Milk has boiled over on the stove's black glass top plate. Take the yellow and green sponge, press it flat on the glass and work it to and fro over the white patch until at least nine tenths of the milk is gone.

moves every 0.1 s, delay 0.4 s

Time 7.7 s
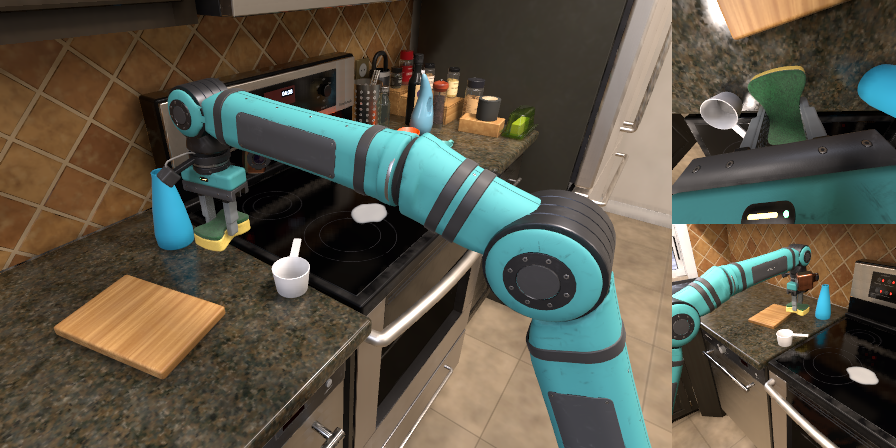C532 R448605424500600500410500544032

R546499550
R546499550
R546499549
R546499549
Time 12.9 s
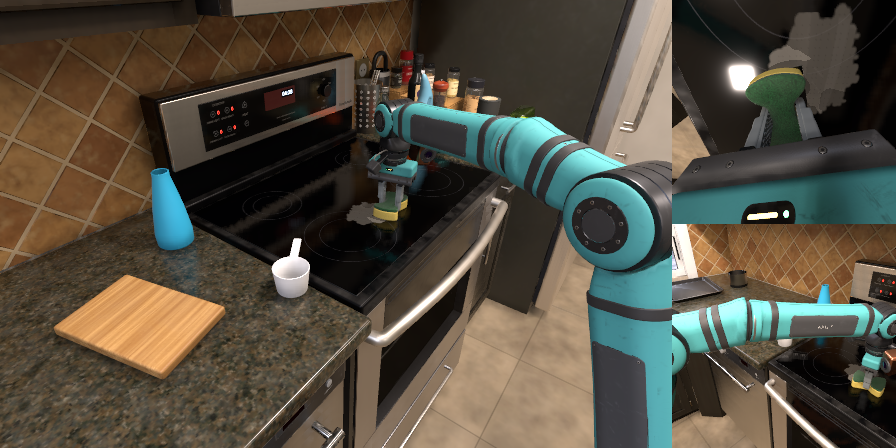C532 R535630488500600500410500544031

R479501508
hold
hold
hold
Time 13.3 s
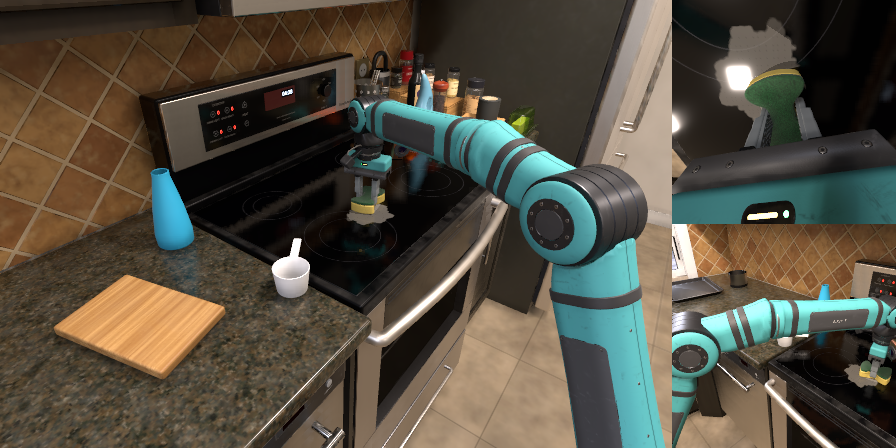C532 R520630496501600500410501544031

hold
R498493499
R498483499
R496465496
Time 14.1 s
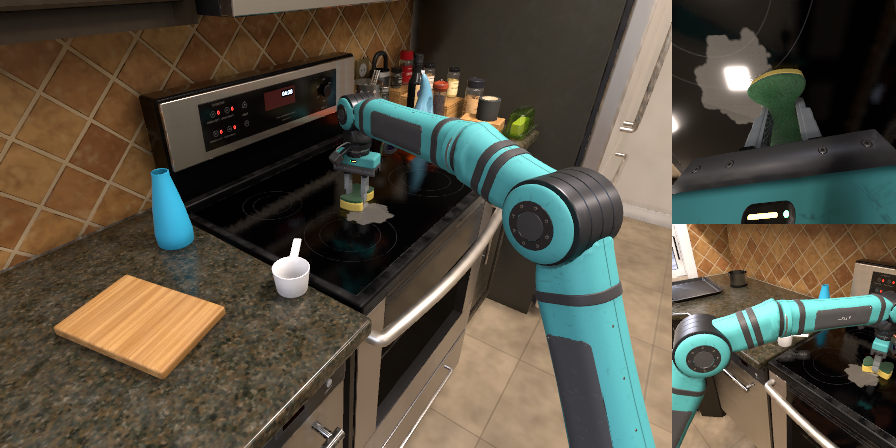C532 R515628499501600500410501544031

R460475453
R456488448
R455494446
R454498446
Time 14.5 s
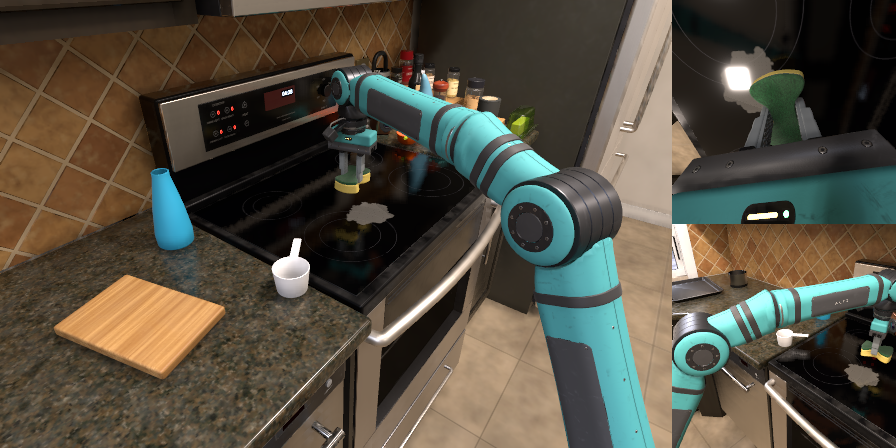C532 R510611494500600500410500544031

R454498447
R454498447
R454499447
R455498446
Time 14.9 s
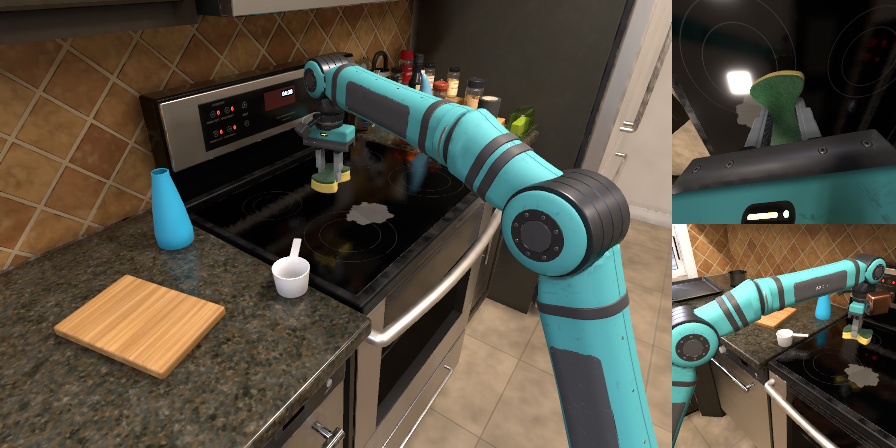C532 R495605477501600501410500544031

R455498446
R455498446
R454499447
R454499447
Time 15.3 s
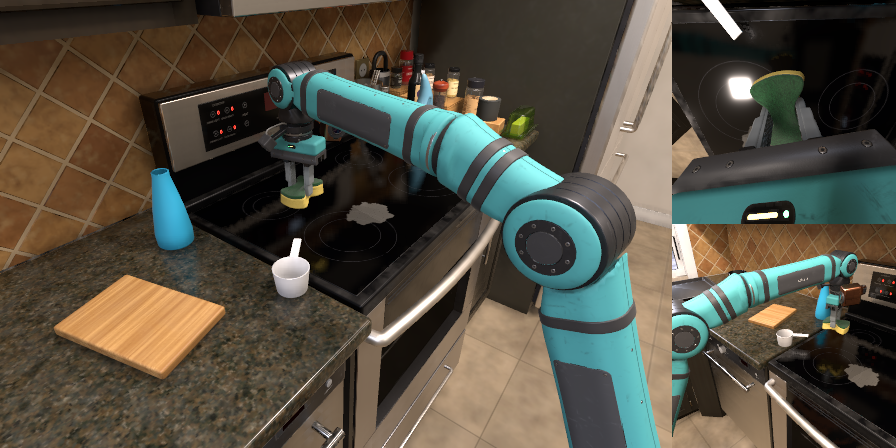C532 R479605459501600501410500544031

R455499447
R455499447
R455499447
R455499448
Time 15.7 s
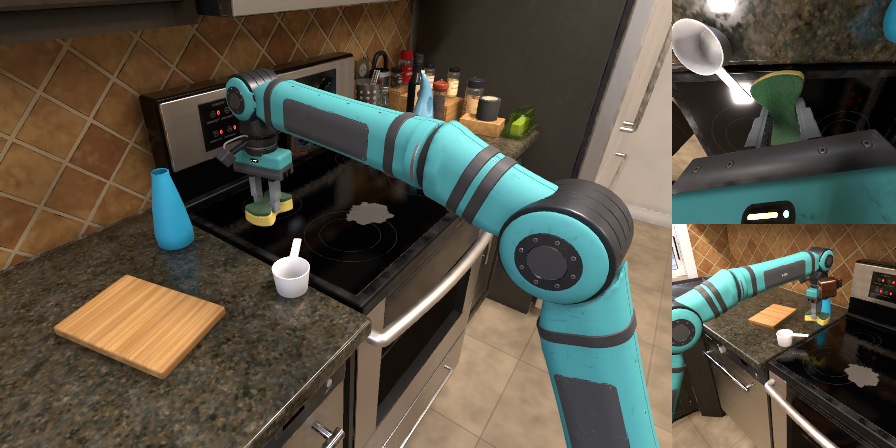C532 R463605441501600501410500544031

R455498448
R455499448
R455500448
R456505448
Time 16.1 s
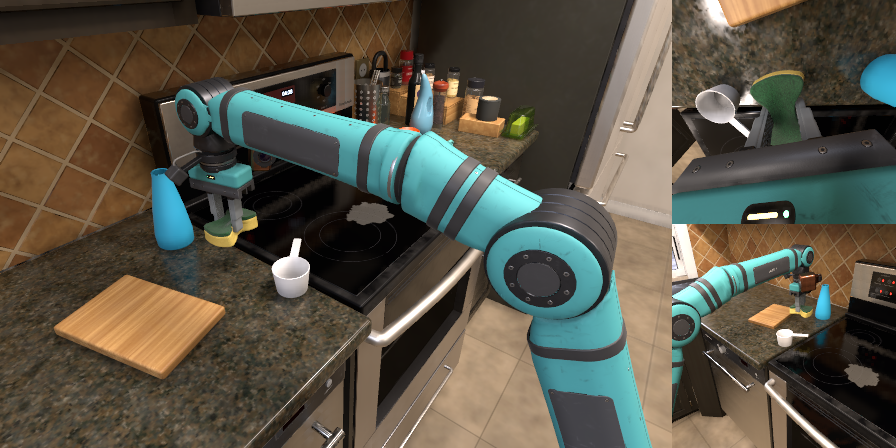C532 R447605423501600501410500544031

R458512450
R464524457
R472533467
R484537480
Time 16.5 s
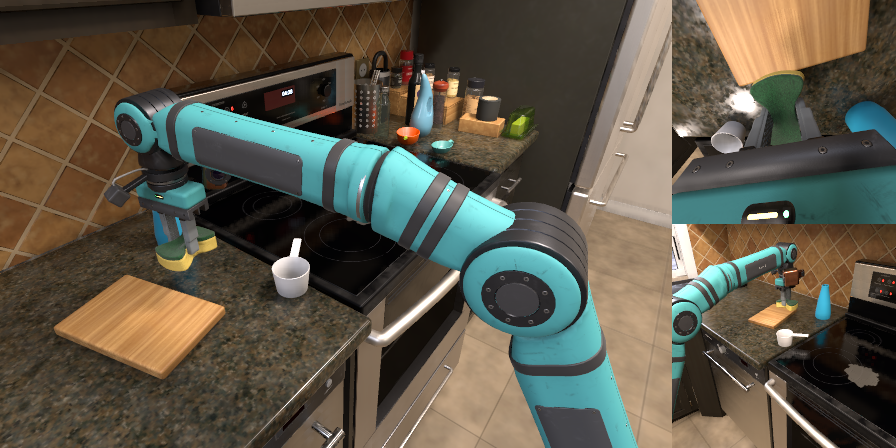C532 R431605405501600501410500544031

R493534490
R499525497
R500516499
R501508500
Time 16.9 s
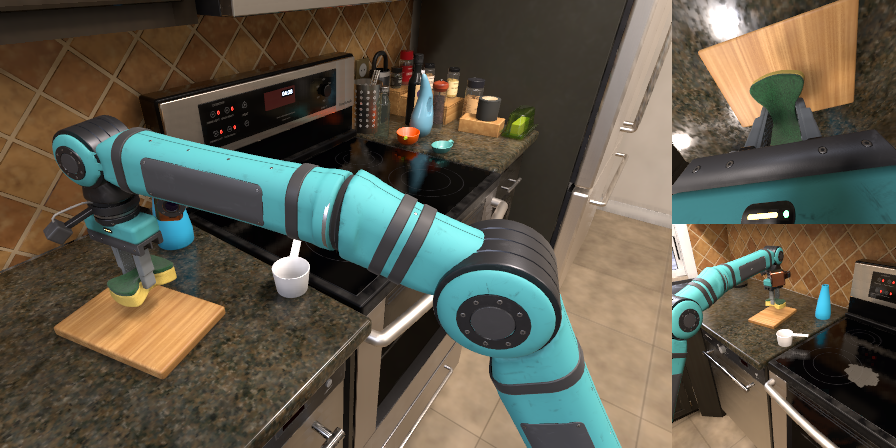C532 R417612389501600501410500544031

hold
hold
R501500500
hold
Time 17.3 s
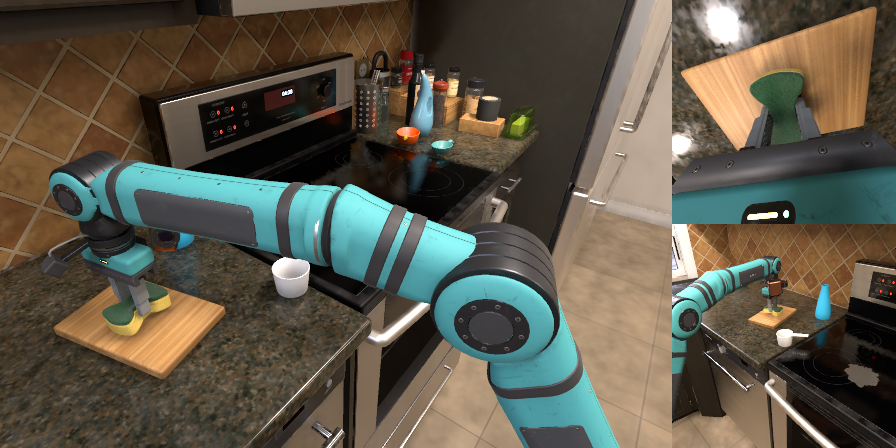C532 R415623387501600500410500544031

R501499500500500500540
R502499500500500500540
R502499500500500500540
R502498500500500500540
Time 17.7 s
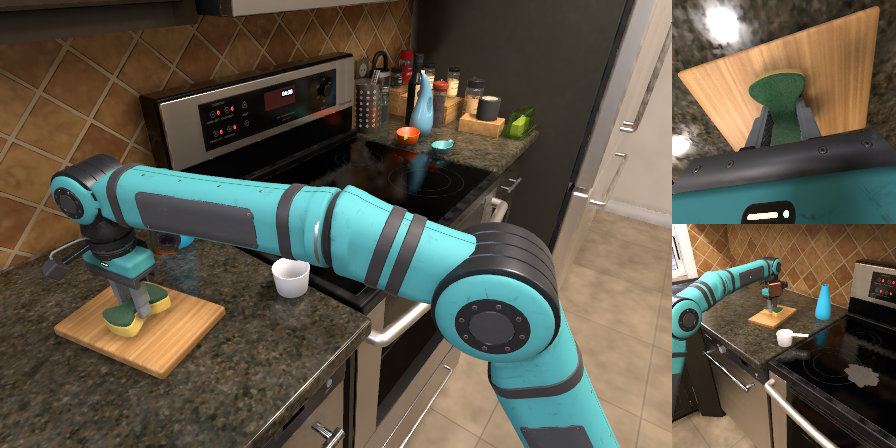C532 R415624387500600500410500544031

R501498500500500501526
hold
R501495500
R502475500
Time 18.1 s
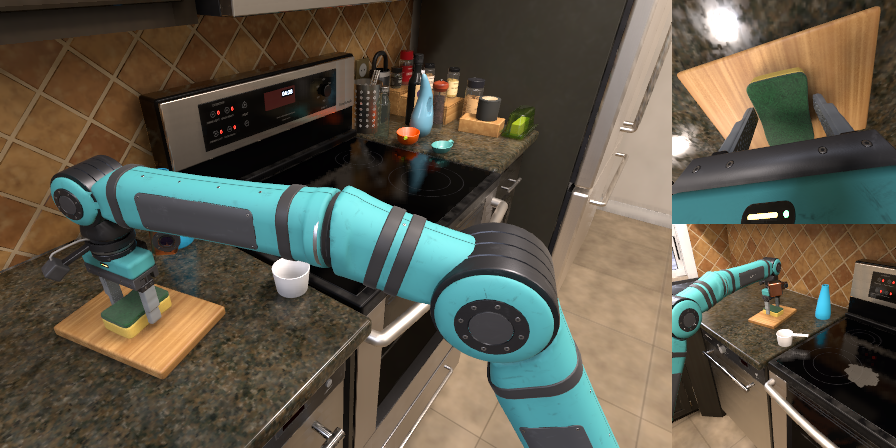C532 R415624387501600500410500544085

R502453500
R502435500
R502434500
R501453500
